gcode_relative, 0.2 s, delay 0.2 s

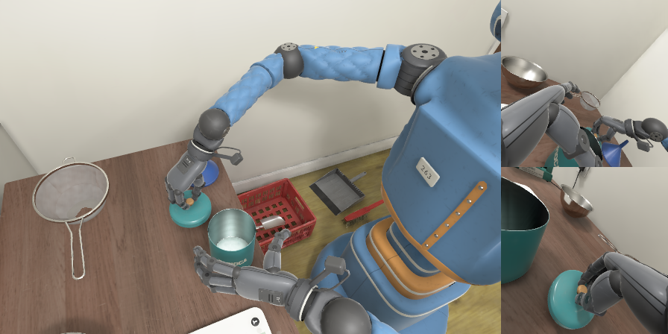R 700 -257 817, 0 -1 -100, 95 32 0, 10, tips 17 32 123, 25 60 125, 6 56 124, -13 52 121. L 642 -32 961, -8 -96 -26, -100 8 0, 96, tips 17 37 107, 32 -129 106, 6 -131 108, -20 -131 104. Camera 749 225 1491, -27 -60 -76, -93 37 4

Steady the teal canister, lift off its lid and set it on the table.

T1 G91 G1 X0.1 Y-0.3 Z-4.3 A0.0 B0.0 C0.0 S0.0
T2 G91 G1 X-1.4 Y-4.5 Z31.6
